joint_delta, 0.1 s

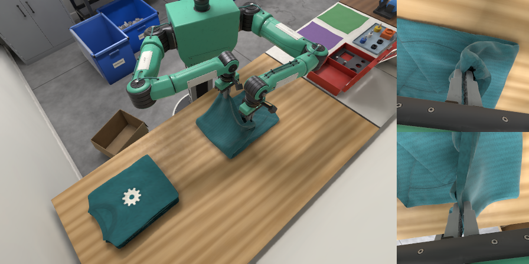R joints 100 21 -88 119 -80 90 76, 418 -2 1001, 0 0 -100, 38 -92 0, 4. L joints 89 24 -79 97 90 -100 -85, 574 52 990, 0 0 -100, 38 -93 1, 5. Torso joints 578. Base. Camera 1104 -294 1900, -51 10 -86, 30 95 -7

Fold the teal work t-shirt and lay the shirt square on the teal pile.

R500502500500500500499499 L500498500498500500500499 B485538501
